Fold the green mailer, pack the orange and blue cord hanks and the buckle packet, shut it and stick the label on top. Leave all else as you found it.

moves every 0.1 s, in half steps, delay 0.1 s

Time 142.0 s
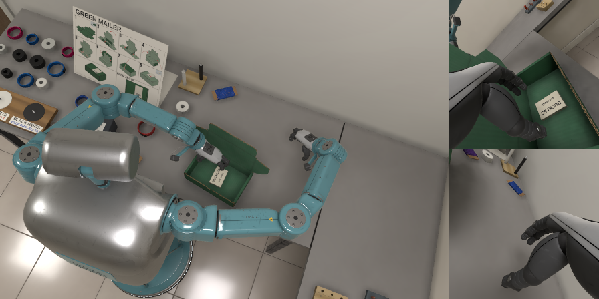C569 R590814368500600500459500591072t515503625i521590626m504591625e564760289 L504815354501600500404501528072t515497625i521410626m504410625e418772391

L412478550500460502500
R500500500 L412480550500460500500
L414480552498460500500
L419480553498460502500
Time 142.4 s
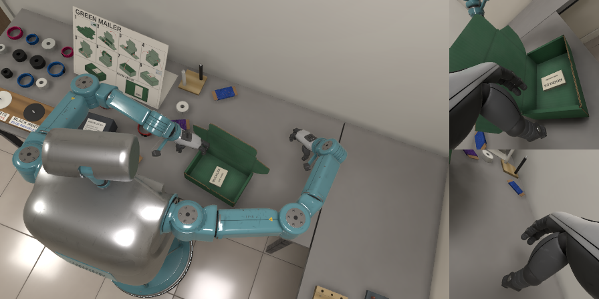C569 R590814368500600500459500591072t515503625i521590626m504591625e564760289 L485810364501600500400501500072t515497625i521410626m504410625e400771401

L426482559500460502500
L431482565500460502500
L439482571500460502500
L446482576500462502500
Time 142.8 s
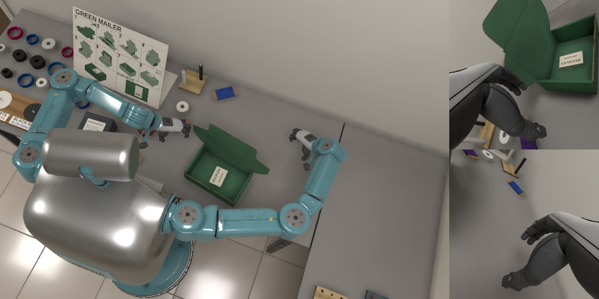C569 R590814368500600500459500591072t515503625i521590626m504591625e564760289 L470806377501600500404501471072t515497625i521410626m504410625e384769405

L450484577500464502500
L450484579500462500500
L451484581500462500500
L453484583500462502500
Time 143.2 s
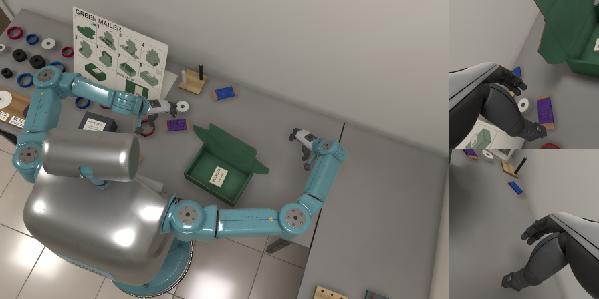C569 R590814368500600500459500591072t515503625i521590626m504591625e564760289 L459803394501600500416501446072t515497625i521410626m504410625e372767405

L453484583500464502500
L453484581500464500500
L452486579500462500500
L454486576500464500500
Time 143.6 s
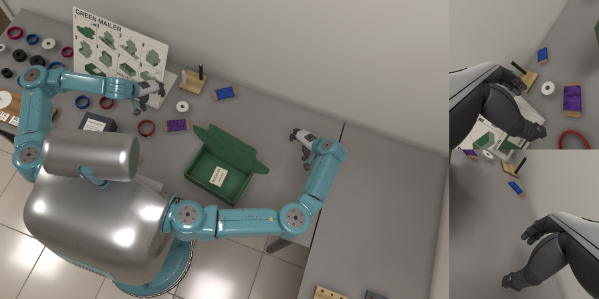C569 R590814368500600500459500591072t515503625i521590626m504591625e564760289 L449799411500600500433500426072t515497625i521410626m504410625e362765405

L463488562502472500500
L472492546502480502500
L487494525500488502500
L496498509
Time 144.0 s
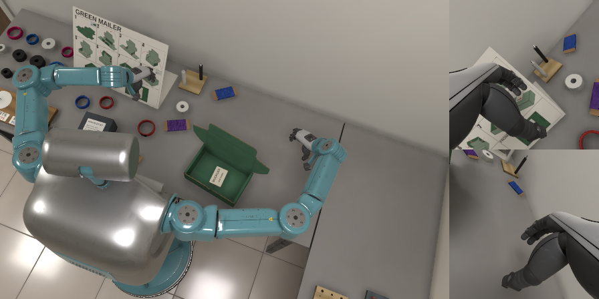C569 R590814368500600500459500591072t515503625i521590626m504591625e564760289 L442797423500600500449500414072t515497625i521410626m504410625e357764404

hold
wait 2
B500499499
B501497490
B503492475
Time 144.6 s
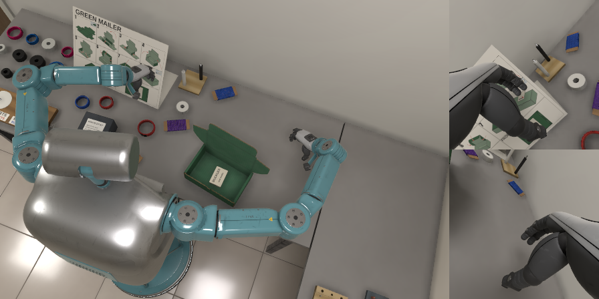C569 R590814368500600500459500591072t515503625i521590626m504591625e564760289 L442797423500600500449500414072t515497625i521410626m504410625e358764404

R502502500 B505487459
B506482446
B507480438
B507479436
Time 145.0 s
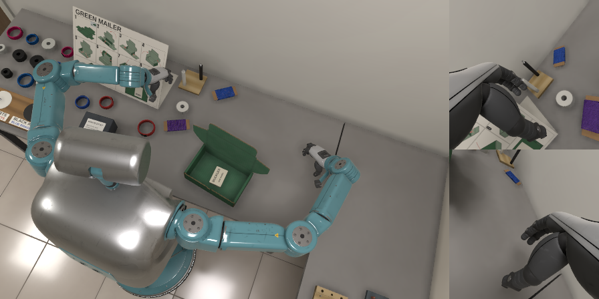C569 R603814349500600500470500595072t515503625i521590626m504591625e568760273 L463797420500600500440500420072t515497625i521410626m504410625e376764411

B507481439
B506484448
B504488462
B502493479
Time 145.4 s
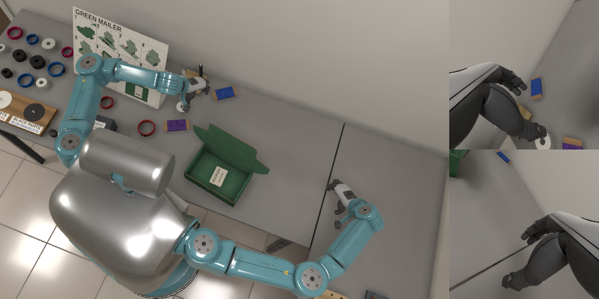C569 R620814314500600500488500599072t515503625i521590626m504591625e571760246 L495797410499600500426500433072t515497625i521410626m504410625e408764417

hold
hold
hold
hold
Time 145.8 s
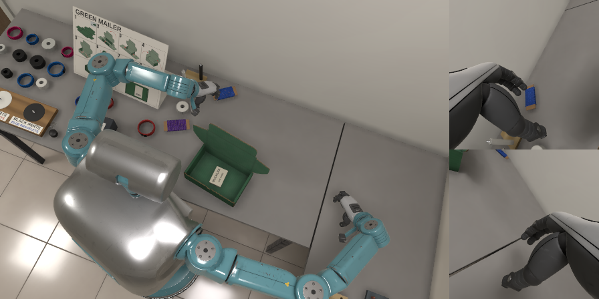C569 R622814307500600500491500600072t515503625i521590626m504591625e571760241 L501797408500600500424500436072t515497625i521410626m504410625e415764417

hold
L504506509500492498500
L508510521499482496500
L516518529499472496500
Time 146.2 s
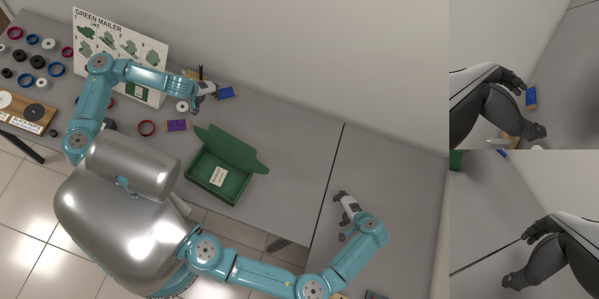C569 R622814307500600500491500600072t515503625i521590626m504591625e571760241 L501797408500600500425500434072t515497625i521410626m504410625e415764417

L519522537499466494500
L522526540498462492500
L521524543498460492500
L523524542498460492500
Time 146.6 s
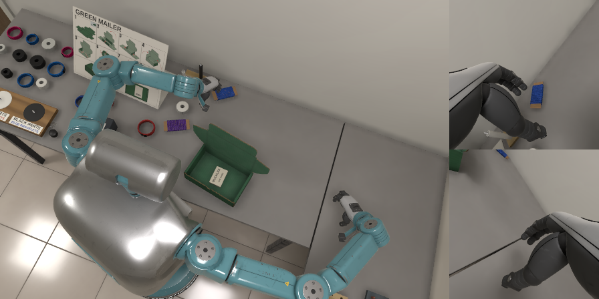C569 R622814307500600500491500600072t515503625i521590626m504591625e571760241 L505802416505600499442502418072t515497625i521410626m504410625e419767417

L523524542498460492500
L522526540498462492500
L522524540498462492500e535508489
L520524541499460494500e537506489
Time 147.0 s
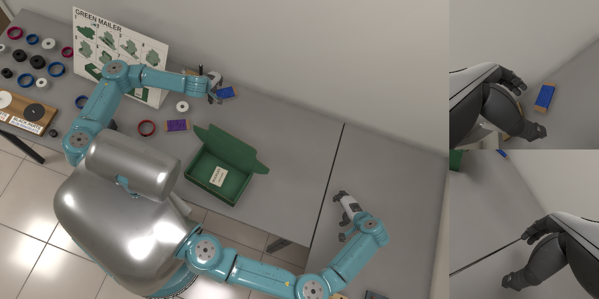C569 R622814307500600500491500600072t515503625i521590626m504591625e571760241 L510807424510599499468503405072t515497625i521410626m504410625e425771415

L521522543499460494500e538508486
L522526540498462492500e540512484
L522524540500462492500e541510482
L522524540500460492500e545508479
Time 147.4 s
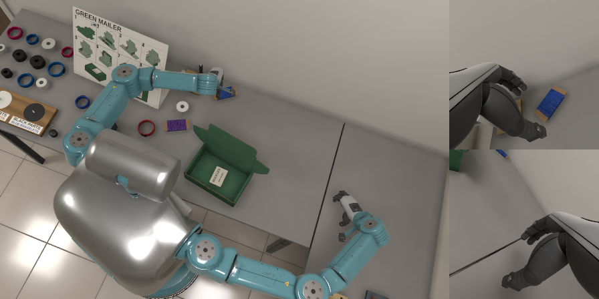C569 R622814307500600500491500600072t515503625i521590626m504591625e571760241 L515812433515599501496502400072t515497625i521410626m504410625e433772412

L522524540498462492500
L519528535499468494500
L513532526499474496500
L507540515502484498500
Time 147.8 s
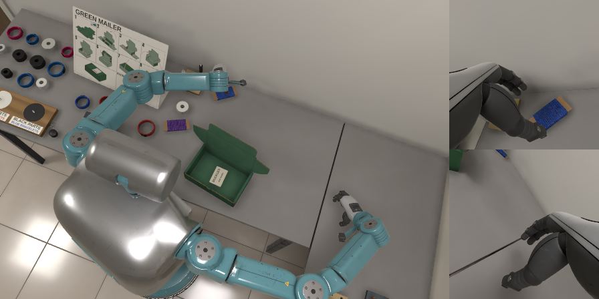C569 R622814307500600500491500600072t515503625i521590626m504591625e571760241 L519817442519598505523500403072t515497625i521410626m504410625e443774407

L503546506502494498500
L500532502
L500512500
hold
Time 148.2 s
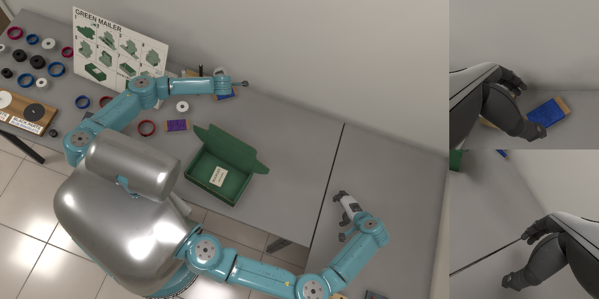C569 R622814307500600500491500600072t515503625i521590626m504591625e571760241 L520825444520598506530500405072t515497625i521410626m504410625e446777404

hold
L503522504
L505544507
L505566507
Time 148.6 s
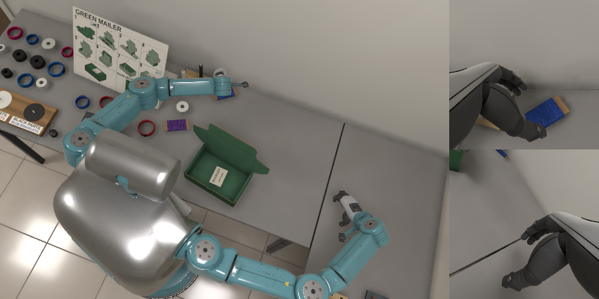C569 R622814307500600500491500600072t515503625i521590626m504591625e571760241 L521828444520598506530500405072t515497625i521410626m504410625e446778404

L505572507
L503564504
L500548502500500500500
L500526500
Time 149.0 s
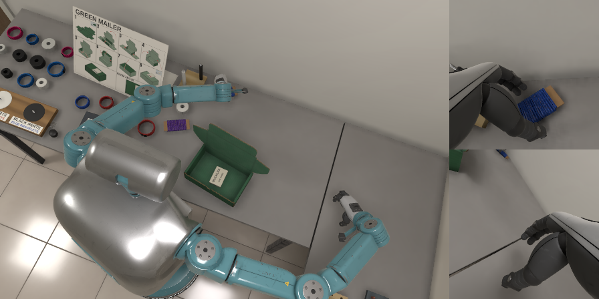C569 R622814307500600500491500600072t515503625i521590626m504591625e571760241 L521842445520598506530500405072t515497625i521410626m504410625e449783399

hold
Lm500499500
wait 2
Lt500496500i500504500m500505500
hold
Lt500496500i500504500
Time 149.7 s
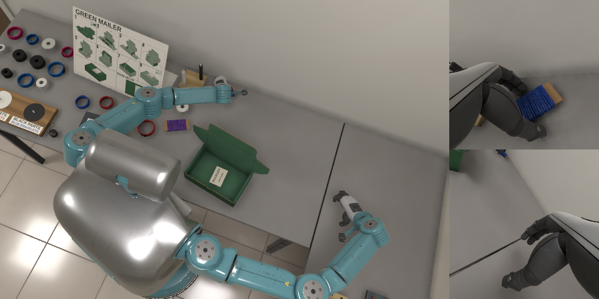C569 R622814307500600500491500600072t515503625i521590626m504591625e571760241 L521844445520598506530500405069t516496625i521411626m504412625e450785398

Lt500496500i500504500m500505500
Lt500496500i500504500m500505500
Lt499496500i500505500m500505500
Lt499496500i500505500m500505500
Lt500496500i500505500m500505500
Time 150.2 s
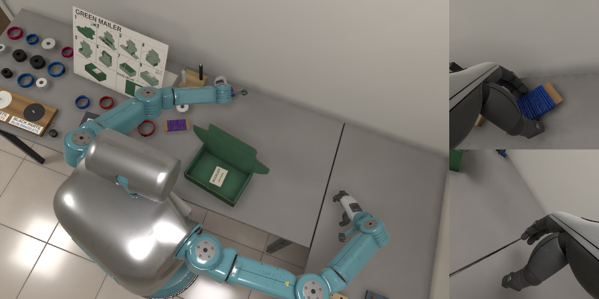C569 R622814307500600500491500600072t515503625i521590626m504591625e571760241 L521844445520598506530500405058t515490625i521417626m504418625e450785398

Lt500496500i500505500m500505500
Lt500496500i500505500m500505500
Lt500501500i500505500m501500500
Lt500497500i500502500m500501500
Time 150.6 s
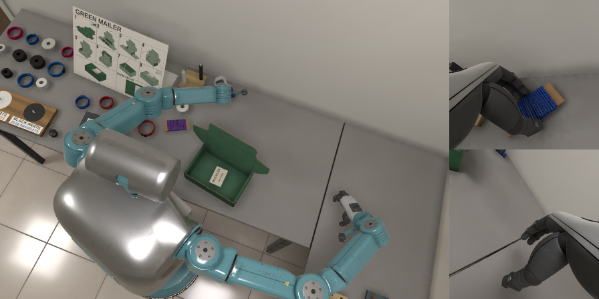C569 R622814307500600500491500600072t515503625i521590626m504591625e571760241 L521844445520598506530500405050t515488625i521423626m504423625e450785398

Lt501490499i500505499m500502499
Lt501483498i500508499m500504499
Lt501483498i499509498m500505499
Lt501483497i499511498m500507499
hold
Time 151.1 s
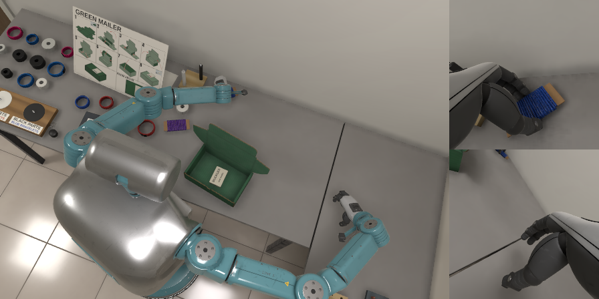C569 R622814307500600500491500600072t515503625i521590626m504591625e571760241 L521844445520598506530500405047t515486624i521424626m504423625e450785398

hold
R502500502 L500478500t501483498e498486509
R505500503 L502454500e493474518
L500422502
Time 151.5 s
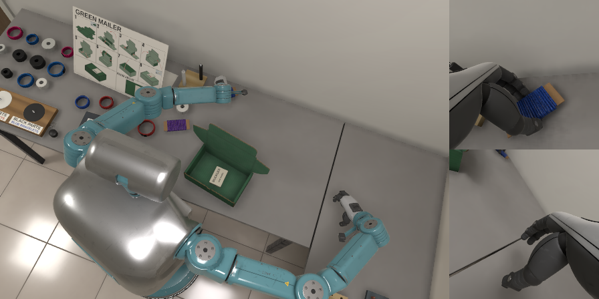C569 R622814307500600500491500600072t515503625i521590626m504591625e571760241 L521842445520598506530500404047t515486624i521424625m504424625e449784399

L500406500
L496404499500506500500
L491420496500512502500
L487450494501520504500
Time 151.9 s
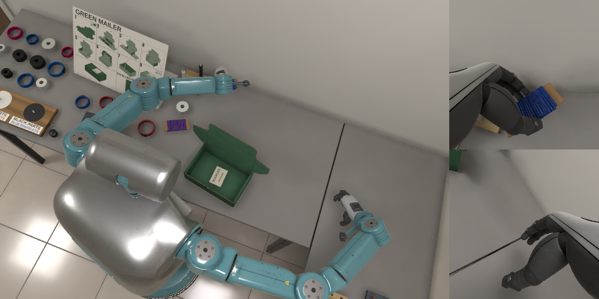C569 R622814308500600500491500600072t515503625i521590626m504591625e571760242 L521824445520598506528500404047t515486624i521424625m504424625e447776404

L482474491503528504500
L477492488503536504500
L475498489501538504500e444496525
L475498489501538506500
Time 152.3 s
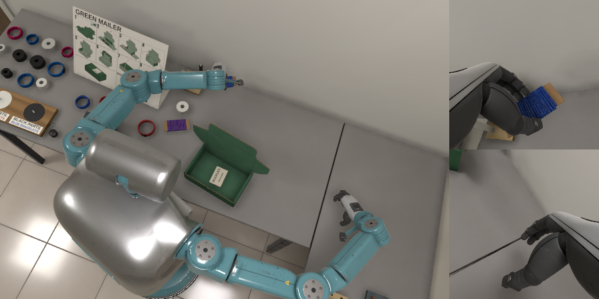C569 R622814308500600500491500600072t515503625i521590626m504591625e571760242 L518817443519598504509503400047t515486624i521424625m504424625e438775409

R500500500 L477496488503538504500
L477498486503538504500
L475498489503538504500
L475498489501538506500
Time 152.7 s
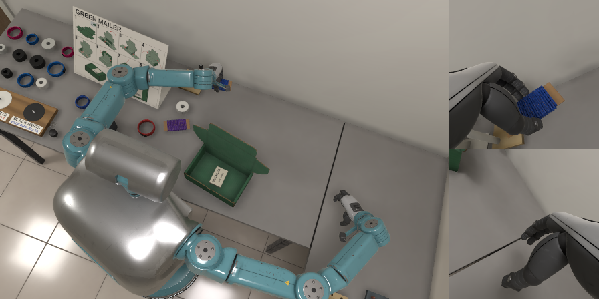C569 R622814308500600500491500600072t515503625i521590626m504591625e571760242 L513817441516599501481504402047t515486624i521424625m504424625e426774413

L475498489501538506500
L477496486503538504500
L477496486503538504500
L477498488503538504500e456486507
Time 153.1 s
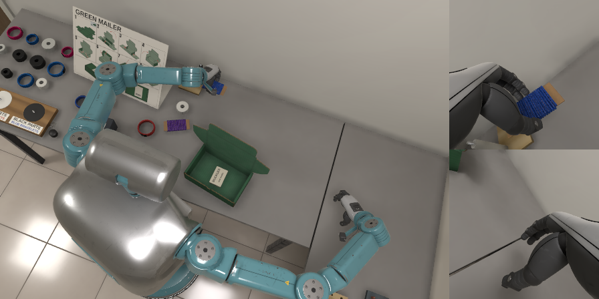C569 R622814308500600500491500600072t515503625i521590626m504591625e571760242 L507816438513599499455505411047t515486624i521424625m504424625e416773416

L477498488501538504500
L475496489501538504500
L475496487503538506500
L475496489503538506500
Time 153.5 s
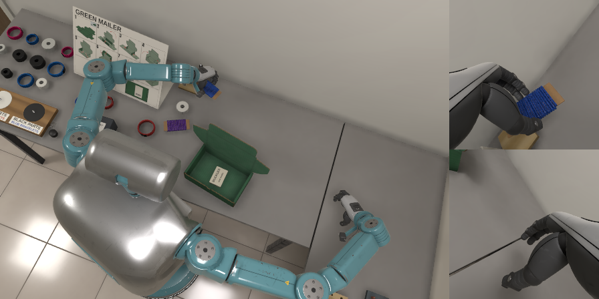C569 R622814308500600500491500600072t515503625i521590626m504591625e571760242 L502816435510600498432505427047t515486624i521424625m504424625e407771417

L477498486503538504500
L477496488503538504500
L475496489501538504500
L475496489501538506500
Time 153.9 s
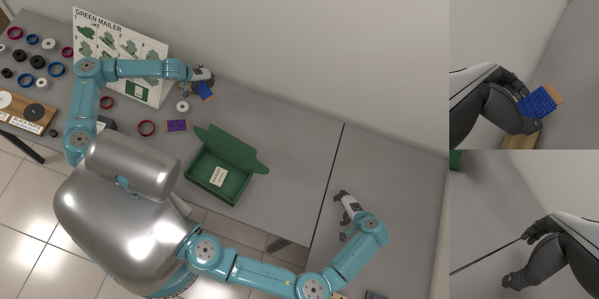C569 R622814308500600500491500600072t515503625i521590626m504591625e571760242 L497815433506600498414504449047t515486624i521424625m504424625e400769417

L477498486503538506500
L477498486503538504500
L477496488503538504500t500483497i500511498
L480498492501530504500
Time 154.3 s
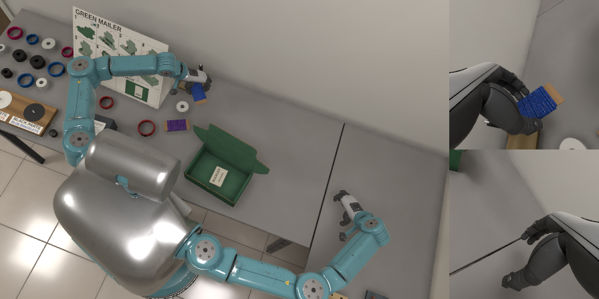C569 R622814308500600500491500600072t515503625i521590626m504591625e571760242 L492814430502600499403502474047t515486624i521424625m504424625e396768416

L486498493500522502500
L493500495500512502500
hold
hold
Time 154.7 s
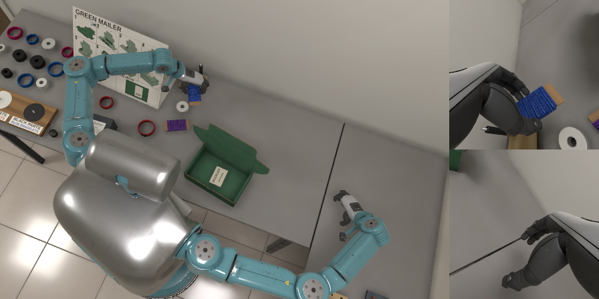C569 R622814308500600500491500600072t515503625i521590626m504591625e571760242 L489814428500600500400500491047t515486624i521424625m504424625e394767416

hold
hold
hold
L500502500
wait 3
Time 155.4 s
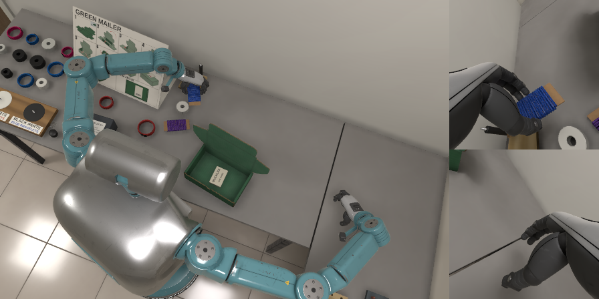C569 R622814308500600500491500600072t515503625i521590626m504591625e571760242 L489814428500600500400500491047t515486624i521424625m504424625e394768416

B498498502
B491491508
B481480515
L499496496 B471470522
B465463527
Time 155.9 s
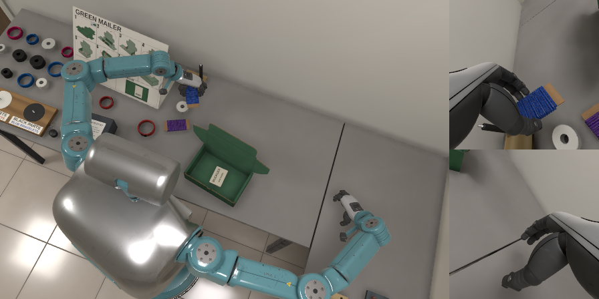C569 R622814307500600500489500599072t515503625i521590626m504591625e573760239 L486815424500600499401500488047t515486624i521424625m504424625e391768409

L500498498 B461458531
B460457532
B462459531
B466463528
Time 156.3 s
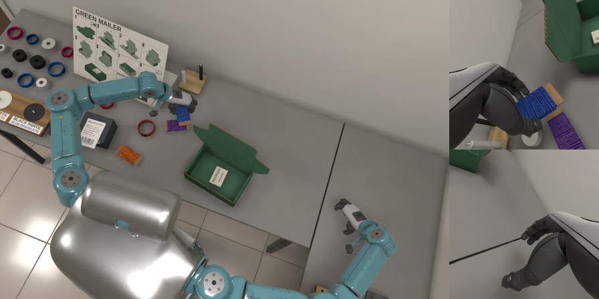C569 R624814299500600500480500598072t515503625i521590626m504591625e581760227 L477814403500600500402500479047t515486624i521424625m504424625e384768380

B472470523
B481480516
B491490508
hold
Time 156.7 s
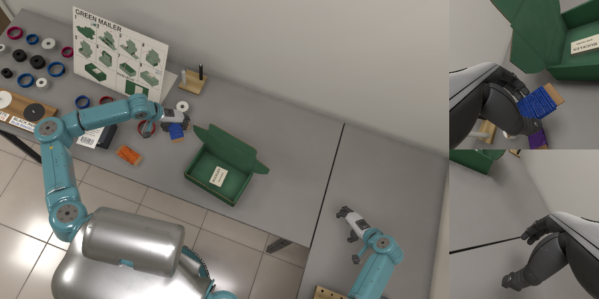C569 R625814293500600500473500596072t515503625i521590626m504591625e587760219 L471814387500600500404500472047t515486624i521424625m504424625e380768357

hold
hold
hold
hold
